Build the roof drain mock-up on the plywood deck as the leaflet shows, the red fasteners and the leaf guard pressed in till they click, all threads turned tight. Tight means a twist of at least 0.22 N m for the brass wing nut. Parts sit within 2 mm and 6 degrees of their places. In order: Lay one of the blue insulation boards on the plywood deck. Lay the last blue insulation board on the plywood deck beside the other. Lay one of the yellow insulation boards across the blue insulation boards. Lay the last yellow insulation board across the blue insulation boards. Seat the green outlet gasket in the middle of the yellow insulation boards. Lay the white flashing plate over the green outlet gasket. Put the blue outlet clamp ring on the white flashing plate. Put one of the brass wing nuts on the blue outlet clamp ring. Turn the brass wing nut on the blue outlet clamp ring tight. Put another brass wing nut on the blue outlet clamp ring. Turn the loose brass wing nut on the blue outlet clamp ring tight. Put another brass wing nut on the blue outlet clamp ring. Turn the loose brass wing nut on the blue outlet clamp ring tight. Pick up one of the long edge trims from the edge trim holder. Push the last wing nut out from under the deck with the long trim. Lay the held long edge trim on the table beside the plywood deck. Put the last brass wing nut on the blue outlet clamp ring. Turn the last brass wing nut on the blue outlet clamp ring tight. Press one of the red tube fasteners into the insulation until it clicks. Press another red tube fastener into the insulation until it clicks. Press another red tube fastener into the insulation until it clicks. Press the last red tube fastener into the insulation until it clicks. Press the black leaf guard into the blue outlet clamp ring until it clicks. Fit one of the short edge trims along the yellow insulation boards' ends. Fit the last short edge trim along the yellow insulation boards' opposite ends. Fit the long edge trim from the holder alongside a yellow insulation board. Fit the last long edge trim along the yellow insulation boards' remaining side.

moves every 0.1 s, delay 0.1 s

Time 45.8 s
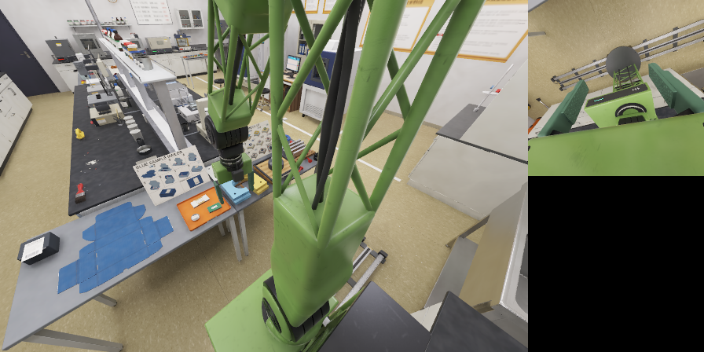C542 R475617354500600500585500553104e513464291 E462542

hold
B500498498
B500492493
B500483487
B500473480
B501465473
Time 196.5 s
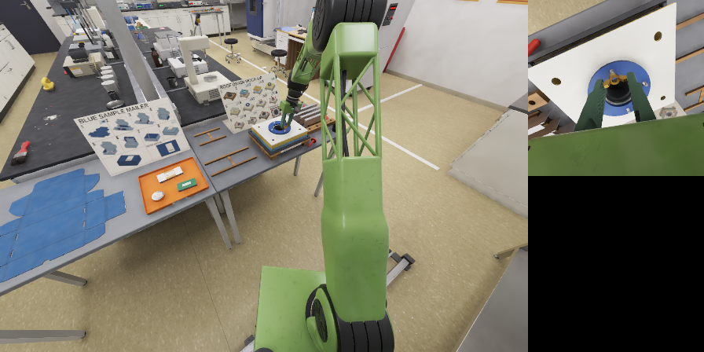C548 R529644468482598489412479457035e545516381 E505549

R499506499500499500500
R499511498501498499500
R499511498501498499500
R499506499
R500504500
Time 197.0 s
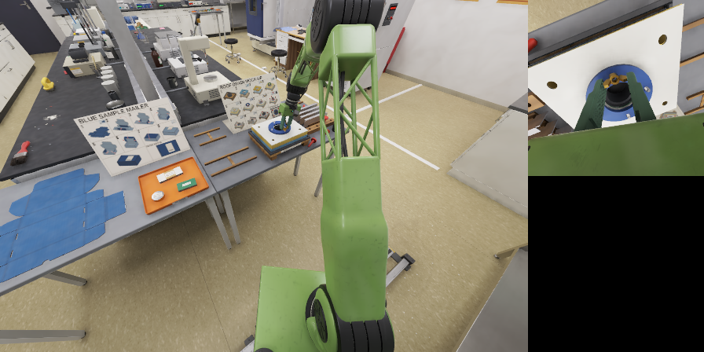C548 R529648467483598489413480454034e544517382 E505549

R500505501
hold
R499502500
hold
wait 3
R499500500500500500510
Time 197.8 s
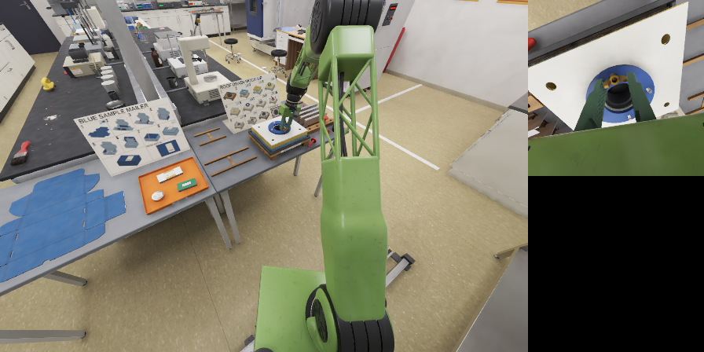C548 R529649467483598489413480454034e544517382 E505549

hold
hold
hold
R501498500
R501489500
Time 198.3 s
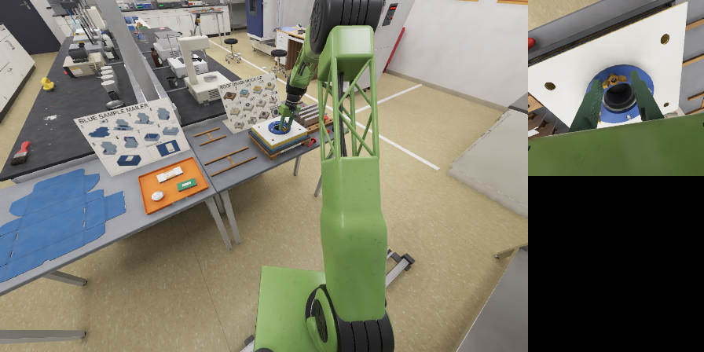C549 R529649467483598489413480454045e544517382 E505549

R502482502500498500460
R501485504504487499460
R499494507507475497460
R496499507508468495469
R496501507508467494500
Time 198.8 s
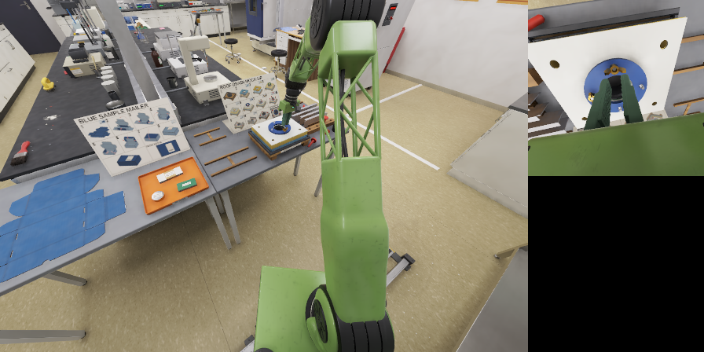C548 R529643470490599493432488428003e542514379 E505549

R497501506507470494500
R498500506505474495500
R498500505503481496500
R499500503502487497500
R500500501501493499500
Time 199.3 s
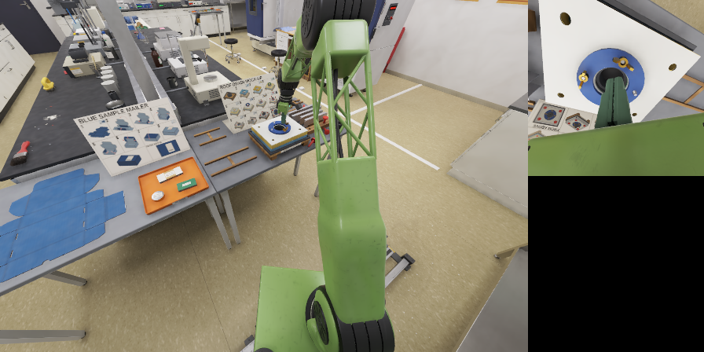C549 R527643473500600499468499405000e537514379 E505549

R500500501
hold
hold
hold
hold
R500507499
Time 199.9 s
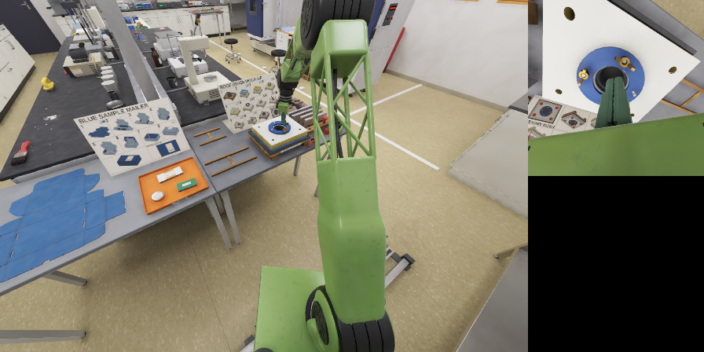C549 R527643473500600500470499405000e537514379 E505549

R501514499
R501516498
R503512497
R513506498
R522502498
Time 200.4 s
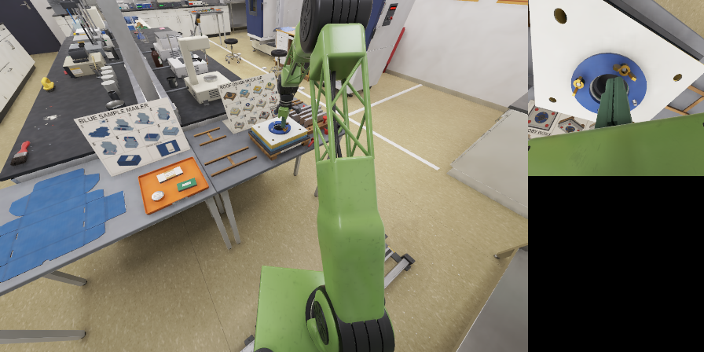C549 R530650472500600500470499405000e539516381 E505549

R521500489
R512499479
R499499475
R487500477500500499500
R477500489
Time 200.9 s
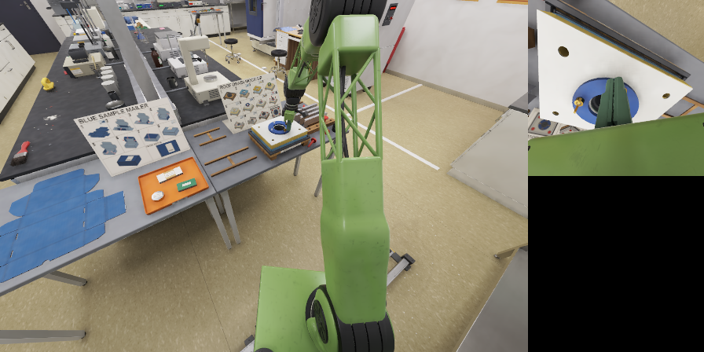C548 R533650463500600500469500405000e540511376 E505549

R474500502
R479501515
R489501524
R505501525
R517500520
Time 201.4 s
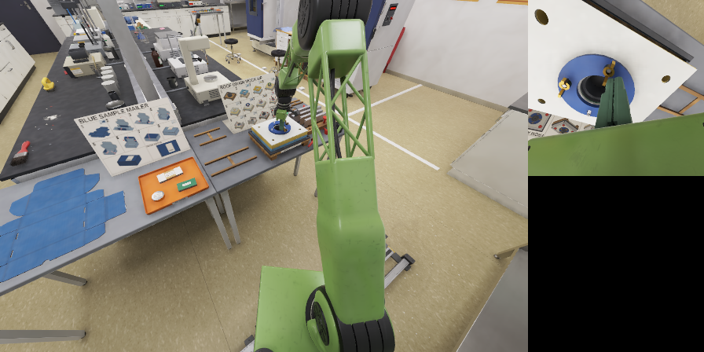C549 R526650470500600500470500405000e536515380 E505549

R524500507
R525500494
R518500482
R506500475
R491500476
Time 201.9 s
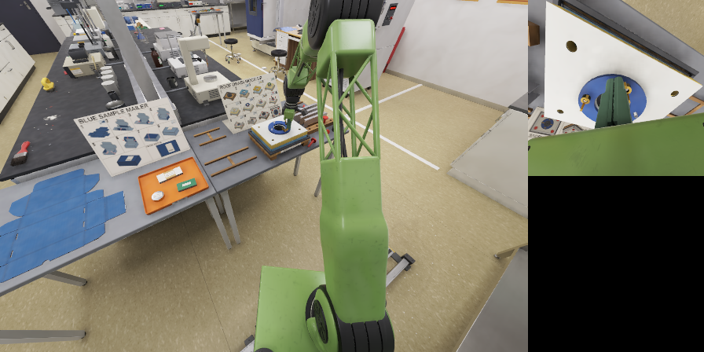C549 R535650466500600500469500405000e541512377 E505549

R480499483
R475501498
R476501511
R485501521
R498501525
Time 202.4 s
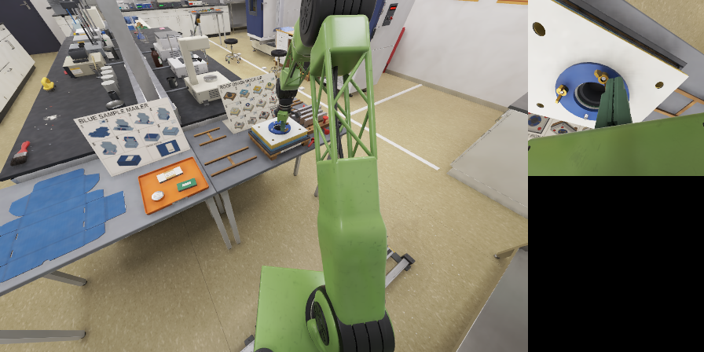C548 R526650466501600500470500405000e536513378 E505549

R513500522
R522500513
R525500499
R522500486
R511500476
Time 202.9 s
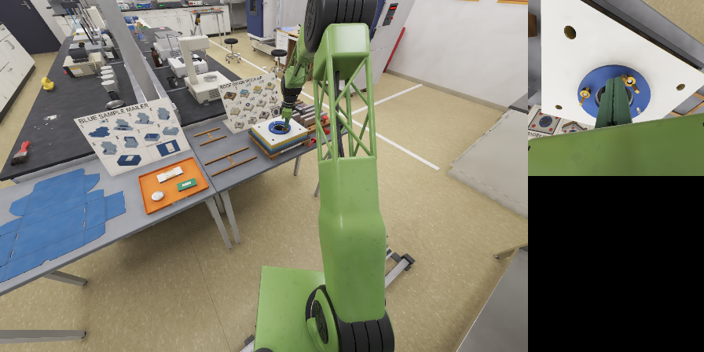C549 R535650469500600500469500405000e541515380 E505549

R497500474
R484500481
R476499491
R475501506
R480501517
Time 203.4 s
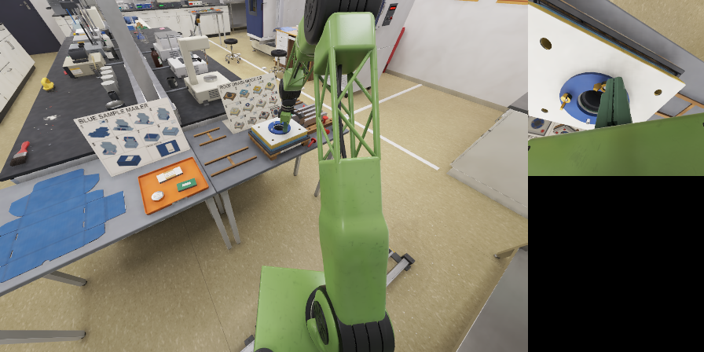C548 R527650463500600500469500405000e537511376 E505549

R494501525
R508500525
R519501517
R525501504
R523499490
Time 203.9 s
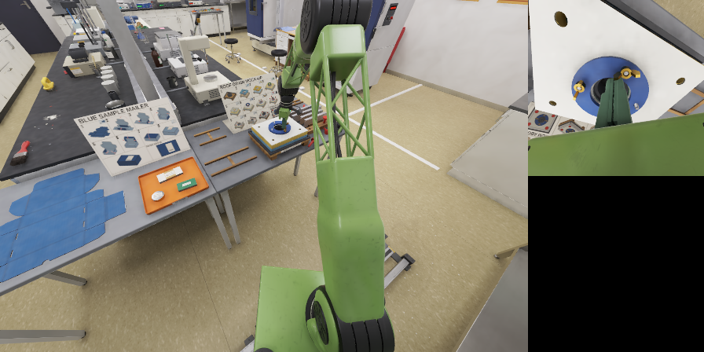C549 R532651472500600500470500405000e539516381 E505549

R516500479
R502500475
R489500476
R479500487
R475500500
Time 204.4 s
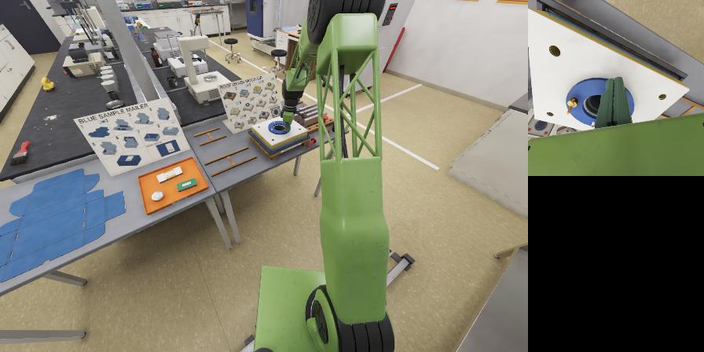C548 R531651462500600500470500405000e539511376 E505549

R478501514
R487500523
R503501525
R515501521
R520501511
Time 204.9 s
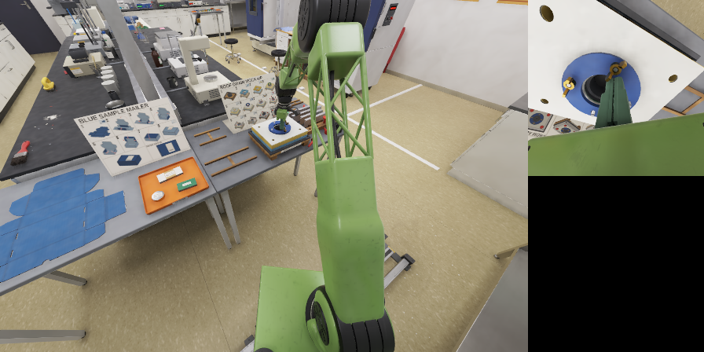C549 R528651472500600500470500405000e537517381 E505549

R519500501
R515500495
R512500493
R510500491
R509500490
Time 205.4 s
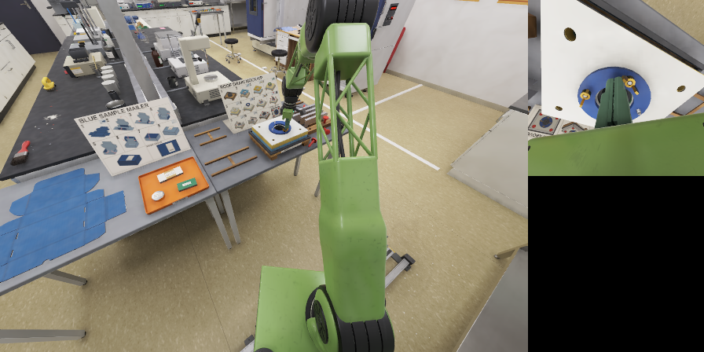C549 R535651471500600501469501405000e541515380 E505549

R505499490
R504500490
hold
hold
hold
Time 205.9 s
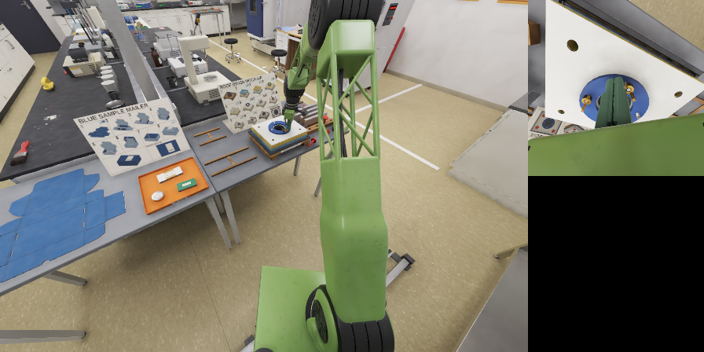C549 R536651469500600501469501405000e542514379 E505549

R500496498
R498493502
R498487502
R499486500
R500492500
hold
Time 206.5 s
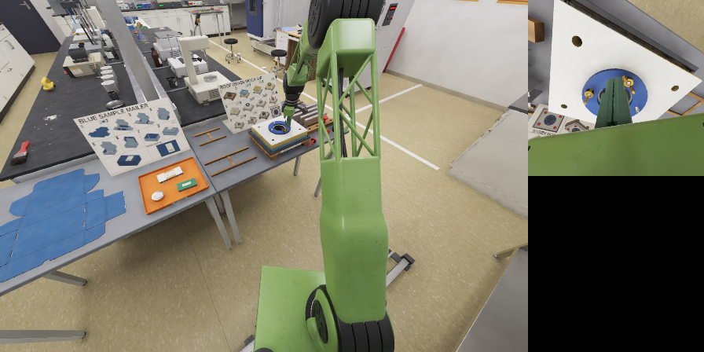C548 R535646470500600500470500405000e541513378 E505549

hold
hold
R499491501500491500500
R497483504499480499540
R486485513498469498540
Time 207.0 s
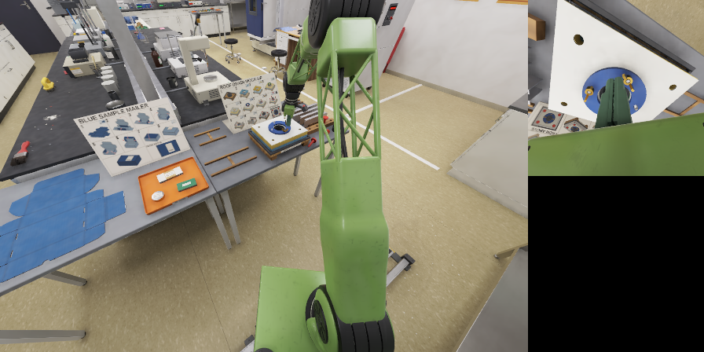C549 R535644471500600500479500402000e541512377 E505549

R475495524497462498540
R469501531496459498540
R469501532496458498540
R468501532495457499537
R467501532495457499500
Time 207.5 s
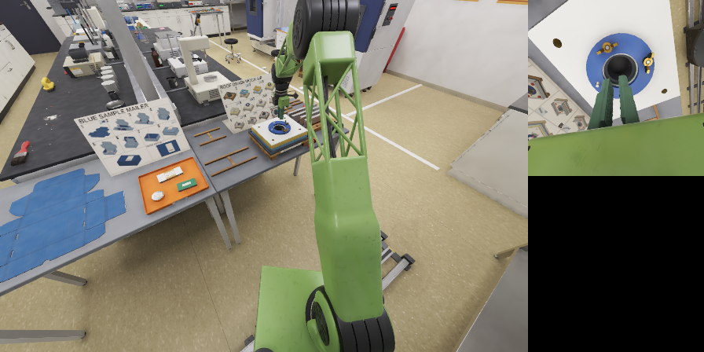C549 R521641485506600495549493413025e530525388 E505549

R468501532495458500500
R468501531494458500500
R469502531494458500500
R469504530494458501500
R475510526493458501500
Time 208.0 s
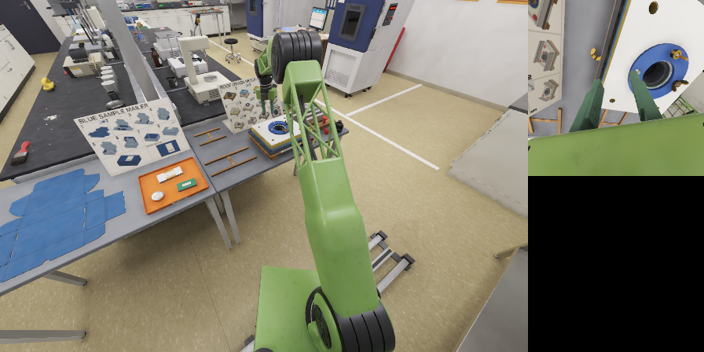C549 R504641502512599491596487476043e518547401 E505549

R481518520492458501500
R488529512492458502500
R494537506492459502500
R498539502492462502500
R499537501492466502500
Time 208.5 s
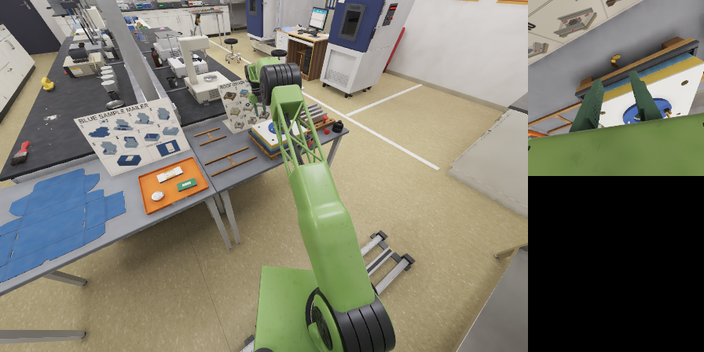C548 R496655510517598487585492553043e512566409 E505549

R501529500494474502500
R501520499496483501500
R500509499498491501500
hold
hold
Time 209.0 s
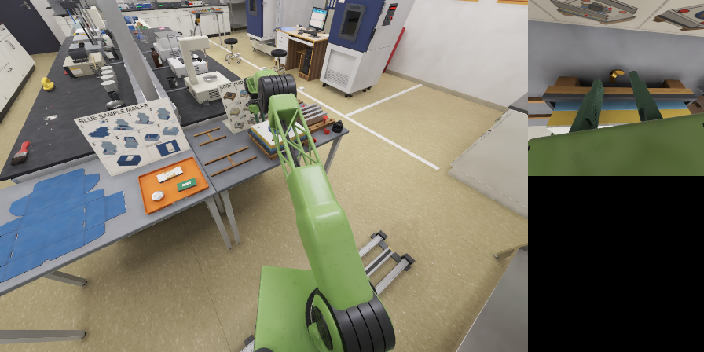C549 R496666509520597485561500580043e511571411 E505549

hold
hold
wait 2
R503506498500507500500
R506513496500513500500
R507519495500512500500
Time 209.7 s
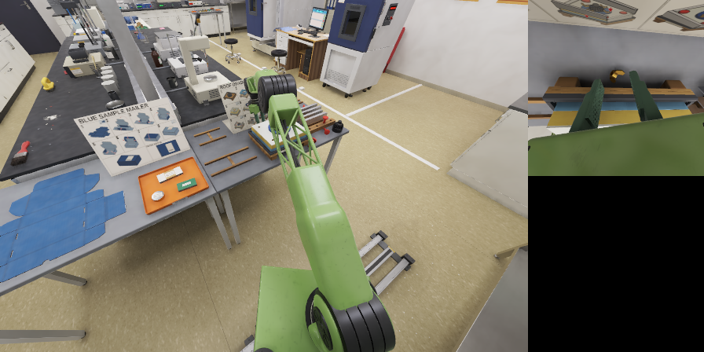C548 R497668509518597484566500575043e512572412 E505549

R506521495500508500500
R505519495500504500500
R504514497
R502508498
R500505500
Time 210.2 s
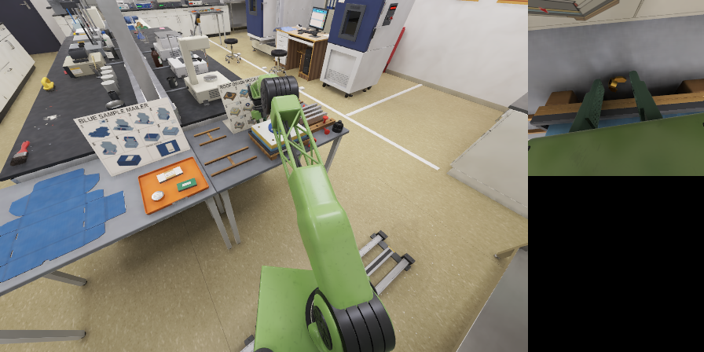C548 R500677507517597482573500568043e513573413 E505549

R500503500
R500503500
R500503500
R500503500
hold
R500503500500500500490
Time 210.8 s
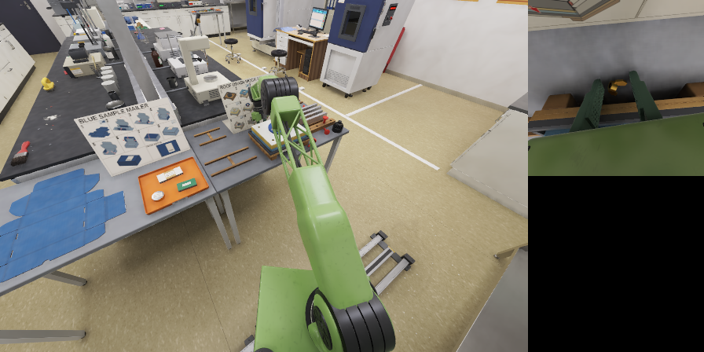C548 R500678507517597482573500568043e513574413 E505549

R500503500500500500490
R500503500500500500490
R500502500500500500493
hold
hold
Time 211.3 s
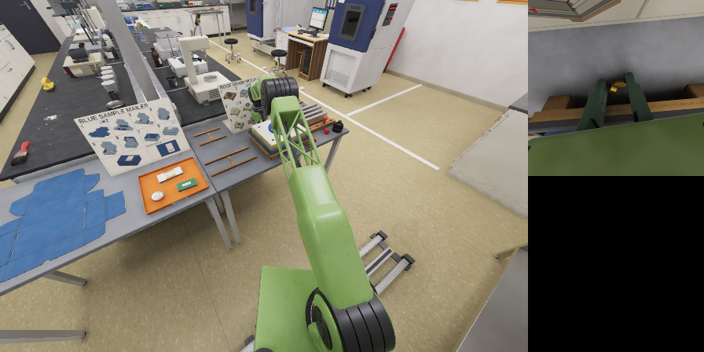C548 R500678507517597482573500568031e513574413 E505549

hold
R500501500500500500495
hold
hold
R497495505
R495487509
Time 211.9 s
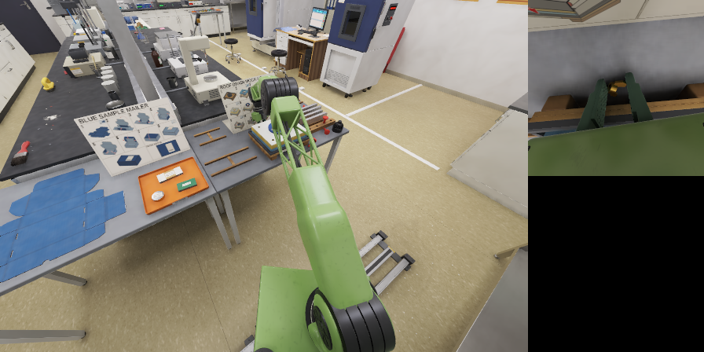C548 R499678507517597482573500568030e513575414 E505549

R496478507
R498471502
R499464500
R500462500
R501460500
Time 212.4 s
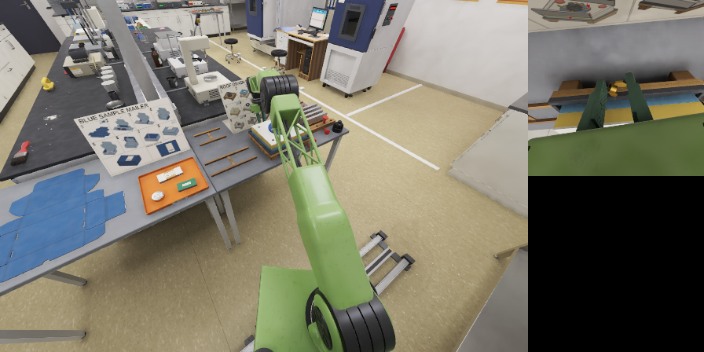C549 R498662509517597482573500568030e513570412 E505549

R500462500
R500470500
R500480500
R500489500
hold
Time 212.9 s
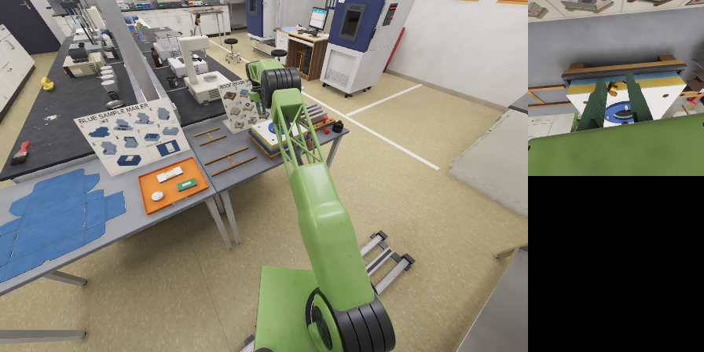C548 R498647509516597482573500568030e514565410 E505549

hold
hold
B500500501
B497505511
B490513528
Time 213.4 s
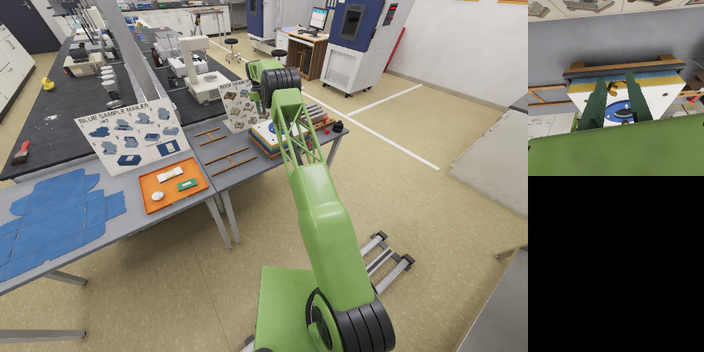C549 R498648509516597482574500568030e513566409 E505549

R498500499500500499500 B484521543
B484524547
B487519538
B493510520
hold
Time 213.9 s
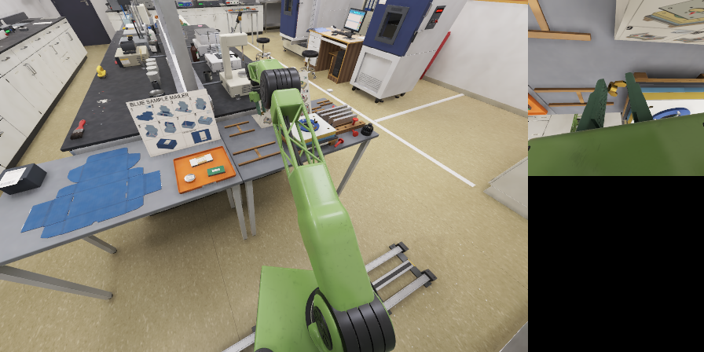C548 R498647509518597482573499568030e514566410 E505549

hold
R500500500
hold
hold
hold
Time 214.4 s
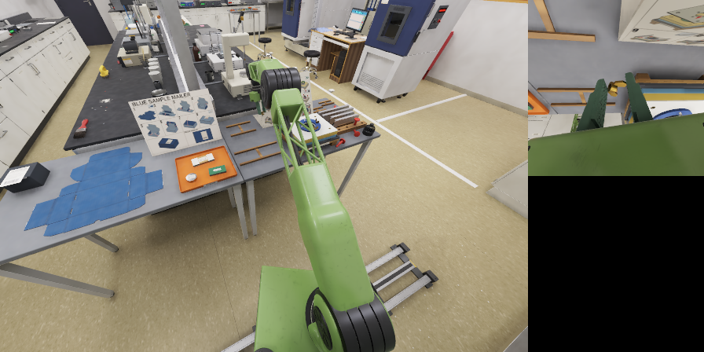C549 R498648509517597482574500568030e514566410 E505549

R505513498500491501500
R511528496501480501500
R516542495501470501500
R519549494501465500500
R518546494500468499500
